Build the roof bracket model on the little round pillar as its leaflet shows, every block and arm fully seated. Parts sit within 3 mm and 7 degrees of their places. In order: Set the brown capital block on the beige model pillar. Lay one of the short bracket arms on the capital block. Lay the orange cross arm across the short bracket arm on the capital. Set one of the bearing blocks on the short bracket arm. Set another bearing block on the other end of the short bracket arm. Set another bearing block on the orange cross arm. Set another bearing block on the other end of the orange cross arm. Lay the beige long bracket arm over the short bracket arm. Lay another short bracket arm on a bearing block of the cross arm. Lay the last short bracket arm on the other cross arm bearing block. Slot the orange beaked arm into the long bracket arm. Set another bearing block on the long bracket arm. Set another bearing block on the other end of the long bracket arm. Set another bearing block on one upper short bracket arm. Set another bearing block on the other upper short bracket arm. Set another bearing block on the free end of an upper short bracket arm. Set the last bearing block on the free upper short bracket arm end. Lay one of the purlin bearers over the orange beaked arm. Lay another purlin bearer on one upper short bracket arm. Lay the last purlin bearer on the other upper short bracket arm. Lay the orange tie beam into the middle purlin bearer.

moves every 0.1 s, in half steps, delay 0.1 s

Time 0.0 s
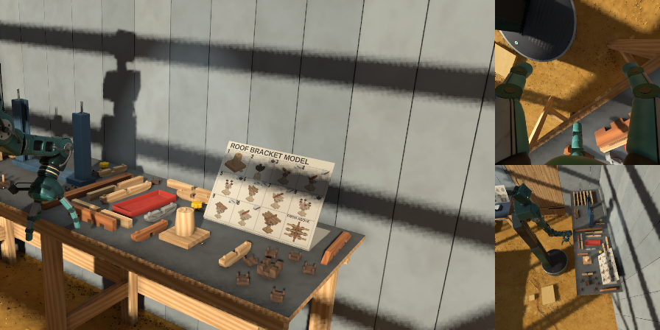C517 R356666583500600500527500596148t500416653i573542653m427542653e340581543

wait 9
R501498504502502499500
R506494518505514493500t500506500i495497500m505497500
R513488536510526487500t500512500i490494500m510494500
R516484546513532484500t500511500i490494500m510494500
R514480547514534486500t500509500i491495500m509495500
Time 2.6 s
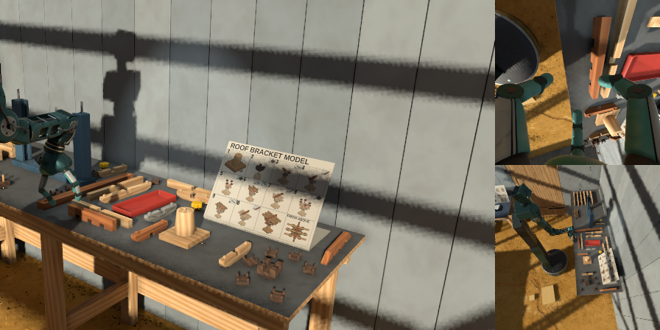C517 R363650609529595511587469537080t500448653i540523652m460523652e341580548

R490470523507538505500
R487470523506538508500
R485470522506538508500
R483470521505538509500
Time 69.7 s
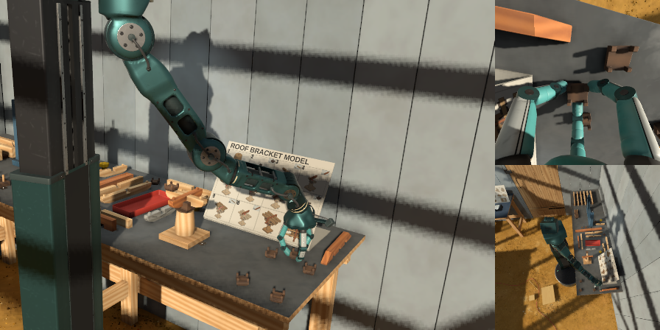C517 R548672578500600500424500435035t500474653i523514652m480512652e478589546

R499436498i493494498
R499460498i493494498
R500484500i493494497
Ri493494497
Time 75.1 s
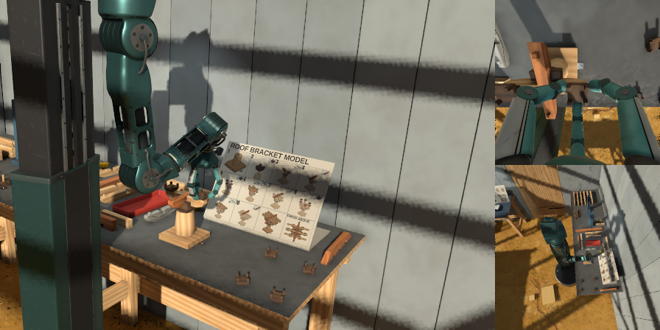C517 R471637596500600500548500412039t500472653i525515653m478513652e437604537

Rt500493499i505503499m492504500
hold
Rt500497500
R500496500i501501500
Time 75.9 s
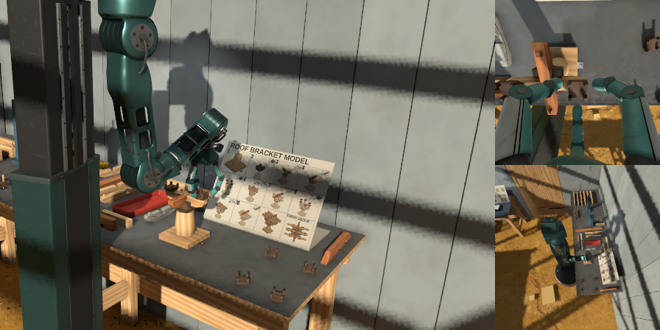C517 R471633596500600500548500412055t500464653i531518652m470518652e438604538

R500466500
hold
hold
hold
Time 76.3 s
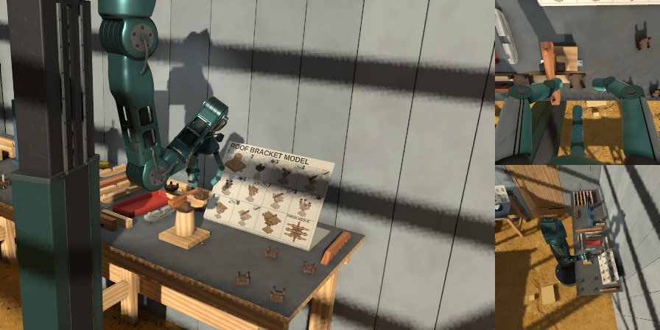C517 R471626596500600500548500412055t500464653i531518652m470518652e441603541

R531504494500514500500
R562510484501530502500
R578512479501540502500
R578512479500540500500
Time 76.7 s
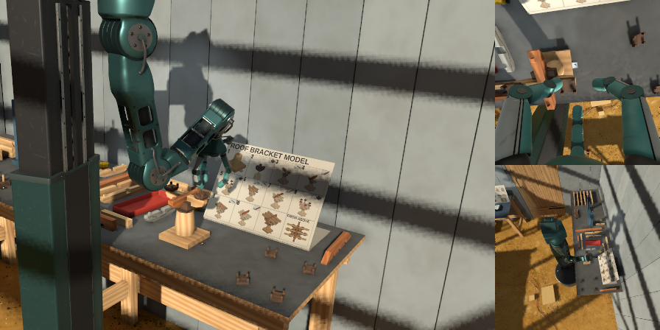C517 R479627594499600501536501407055t500464653i531518652m470518652e442603541

R579512481499540498500
R579512481499540498500
R576512480499540498500
R576512480500540497500
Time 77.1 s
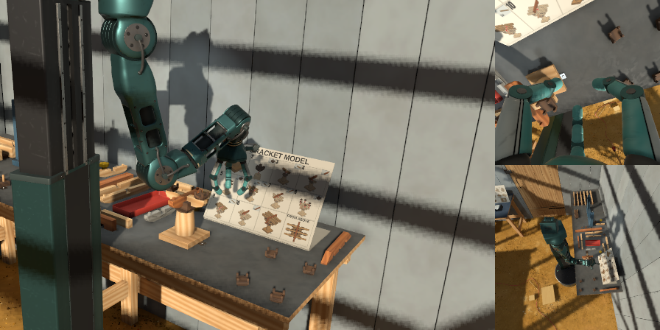C517 R495630590499600500508500400055t500464653i531518652m470518652e447602541

R576516480500538497500
R576518480502540499500
R572524481500540500500
R570530483499540498500
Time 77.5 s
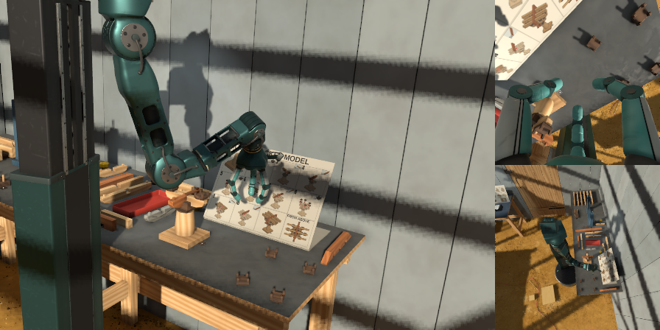C517 R511633586499600501480501402055t500464653i531518652m470518652e452601541

R566540483499538498500
R562548484500538497500
R550558486500540497500
R541564488500540497500
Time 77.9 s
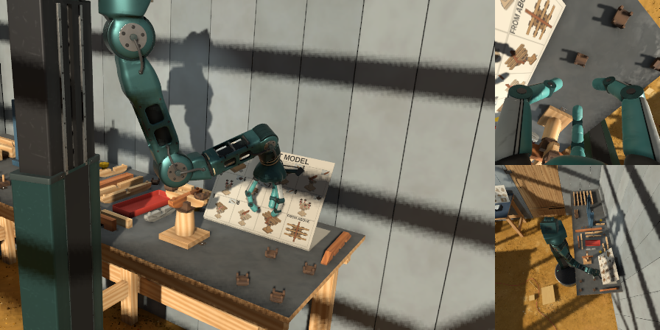C517 R524642583500600500454500411055t500464653i531518652m469518652e457600542

R529572492499540498500
R522576495500538500500
R510576500502530499500
R503566500500520497500
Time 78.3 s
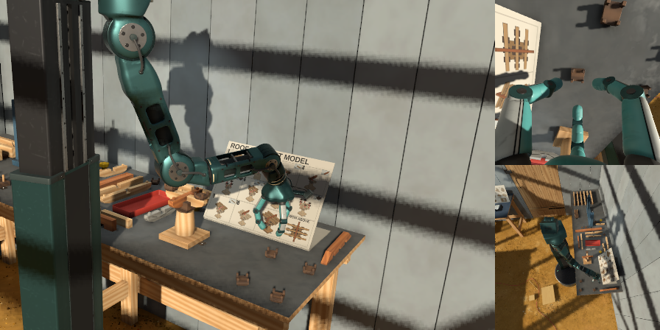C517 R530657581499600500431500428055t500464653i531518652m469518652e458599542

R498542501500510497500
R498516501
hold
R499500498500500500500
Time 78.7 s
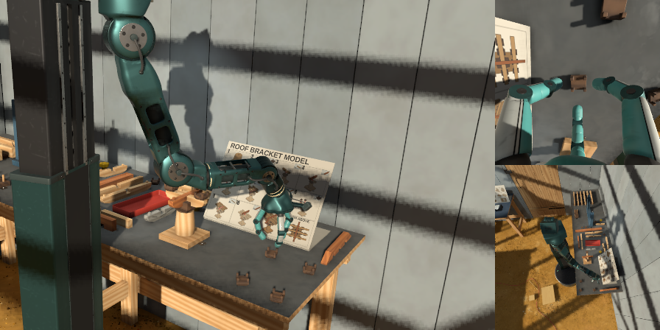C517 R530664581500600501426501432055t500464653i531518652m469518652e457599542

R500502500
R500516500
R499532498498502501500
R498542497
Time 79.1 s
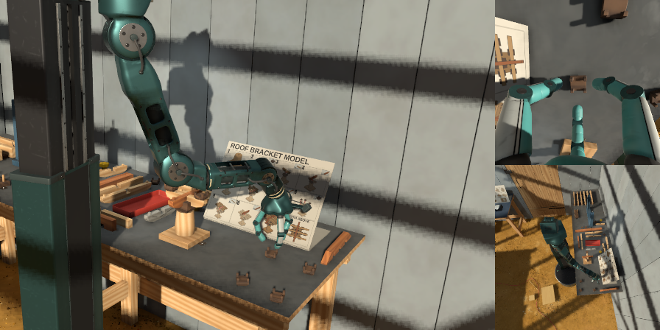C517 R530666581500600501426500432055t500464653i531518652m469518652e457599542

R497542500
R497538500
R499530498
R499518498
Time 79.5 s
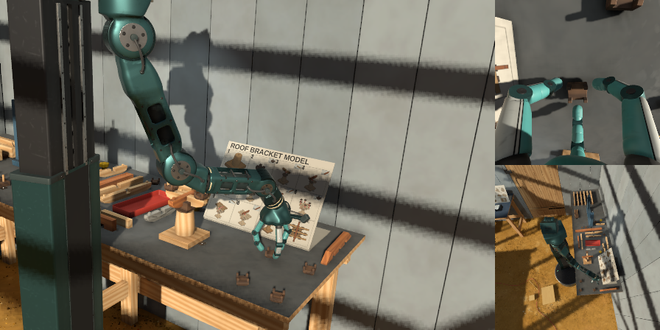C517 R530674581499600500426500433055t500464653i531518652m469518652e459599543

hold
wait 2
Rt500506499i496498500m504498500
Rt500506499
Rt500505500i496498500m504498500
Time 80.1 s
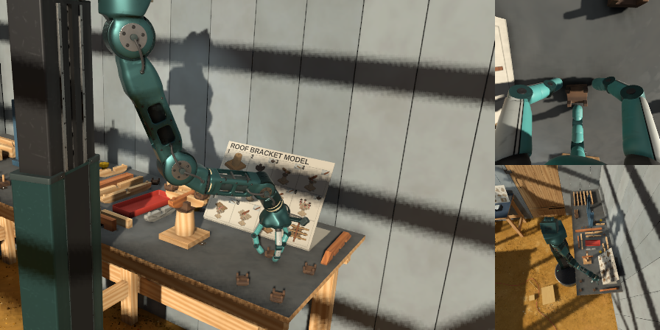C517 R530676581500600500426500433053t500465653i530517652m470517652e459599543

Rt500504500i496498500m504498500
Rt500504500i496498500m504498500
Rt500504500i496498500m504498500
Rt500504500i496498500m504498500
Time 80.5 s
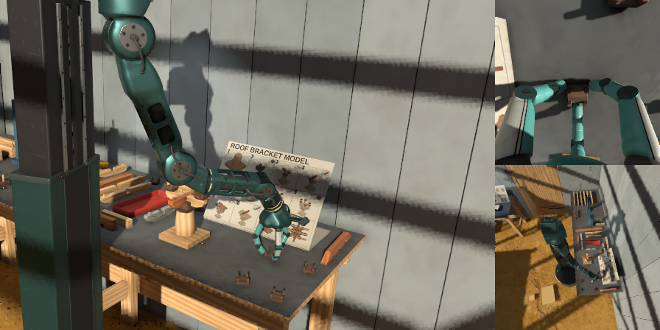C517 R530676581500600500426500433041t500472652i525515652m475514652e459599543

Rt500499500i501500500m504498500
Rt500502499i497498499m503498499
Rt500505498i493496497m505497497
Rm503498498
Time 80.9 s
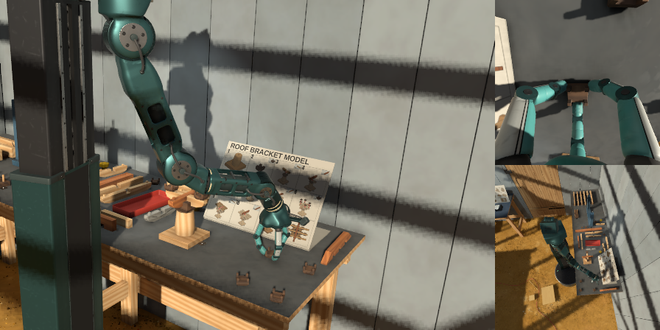C517 R530676581500600500426500433037t500473652i524514652m479512652e459599543

Rt500506499
Rt500506498
Ri495496498
R500486500t500505498i495496498
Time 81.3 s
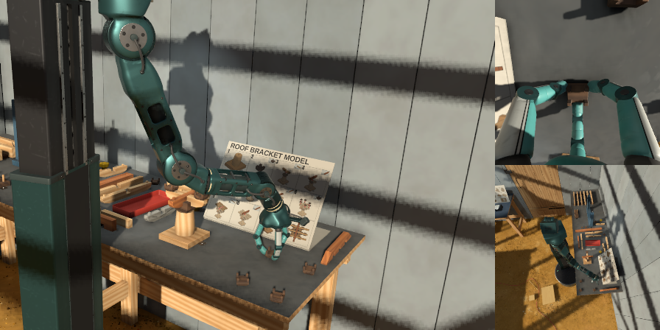C517 R530676581500600500426500433035t500474652i523513652m479512651e459599543

R500460500
R500440500i495496498
R500432500i495495498
R500446500i495495498
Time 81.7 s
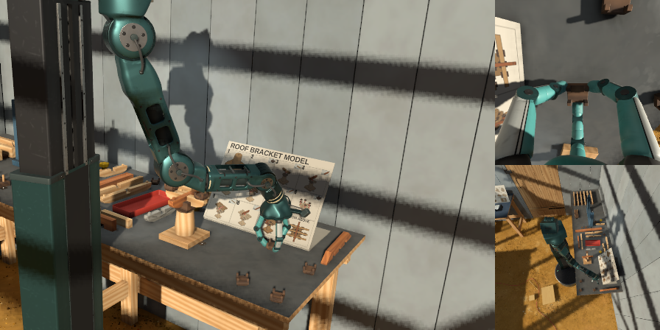C517 R530667581500600500426500433035t500473652i523513652m479512651e457599542

R500472500i495495498
Ri495495498
Ri495495498
Ri495495498m501499500
